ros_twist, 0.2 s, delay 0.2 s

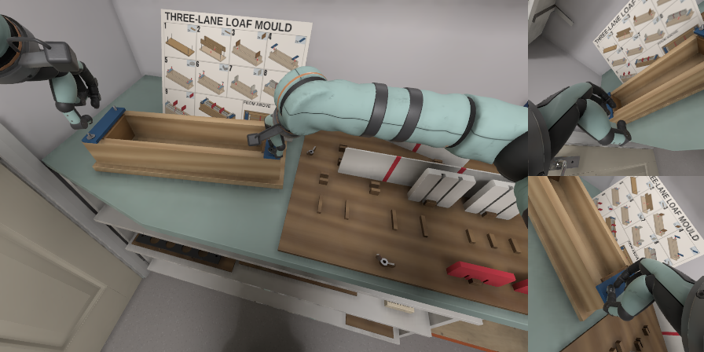R 546 -21 106, 0 0 -100, 97 25 0, 6, tips 14 26 91, 15 50 92, 5 38 53. L 468 261 250, 0 0 -100, -99 -17 0, 16, tips 14 -19 91, 14 -59 91, 5 -37 62. Base. Head 0 40. Camera 164 1 468, 65 0 -76, 0 -100 0

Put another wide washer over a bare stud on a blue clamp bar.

right_twist: {linear: {x: 0.001, y: -0.002, z: -0.019}, angular: {x: 0.00, y: 0.00, z: 0.00}}
right_gripper: {position: 0.000}
right_thumb: {thumb_x: 0.000, thumb_y: 0.000, thumb_z: 0.000}
right_index: {index_x: 0.000, index_y: 0.000, index_z: 0.000}
right_middle: {middle_x: 0.000, middle_y: 0.000, middle_z: 0.000}
left_twist: {linear: {x: 0.000, y: 0.000, z: 0.000}, angular: {x: 0.00, y: 0.00, z: 0.00}}
left_gripper: {position: 0.017}
left_thumb: {thumb_x: 0.000, thumb_y: 0.000, thumb_z: 0.000}
left_index: {index_x: 0.000, index_y: 0.000, index_z: 0.000}
left_middle: {middle_x: 0.000, middle_y: 0.000, middle_z: 0.000}
cmd_vel: {linear: {x: 0.000, y: 0.000}, angular: {z: 0.00}}
head: {pan: 0.00, tilt: 0.00}
